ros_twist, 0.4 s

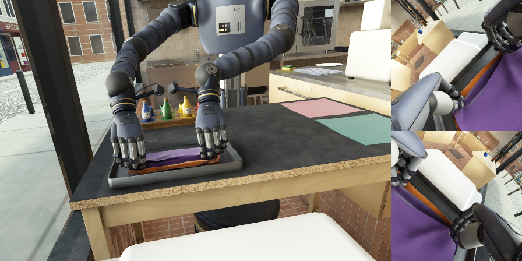R 727 -235 29, 2 1 -100, 89 45 2, 0, tips 15 43 123, 21 56 125, 4 55 125, -12 52 122, -28 54 110. L 673 -67 31, 2 1 -100, -100 -8 -2, 0, tips 15 -39 126, 22 -51 126, 3 -50 125, -13 -47 122, -28 -49 109. Base. Camera 1254 11 311, -93 -16 -34, -15 99 -7

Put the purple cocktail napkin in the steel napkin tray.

right_twist: {linear: {x: -0.017, y: -0.009, z: 0.000}, angular: {x: 0.00, y: 0.00, z: 0.00}}
right_gripper: {position: 0.000}
right_thumb: {thumb_x: 0.000, thumb_y: -0.015, thumb_z: 0.005}
right_index: {index_x: 0.001, index_y: 0.009, index_z: 0.003}
right_middle: {middle_x: 0.000, middle_y: 0.006, middle_z: 0.000}
right_ring: {ring_x: 0.000, ring_y: 0.010, ring_z: 0.000}
right_little: {little_x: 0.000, little_y: 0.010, little_z: 0.000}
left_twist: {linear: {x: 0.000, y: 0.000, z: 0.000}, angular: {x: 0.00, y: 0.00, z: 0.00}}
left_gripper: {position: 0.000}
left_thumb: {thumb_x: 0.000, thumb_y: 0.022, thumb_z: 0.005}
left_index: {index_x: 0.001, index_y: -0.017, index_z: 0.004}
left_middle: {middle_x: 0.001, middle_y: -0.010, middle_z: 0.001}
left_ring: {ring_x: 0.000, ring_y: -0.011, ring_z: 0.000}
left_little: {little_x: -0.002, little_y: -0.009, little_z: 0.000}
cmd_vel: {linear: {x: 0.000, y: 0.000}, angular: {z: 0.000}}
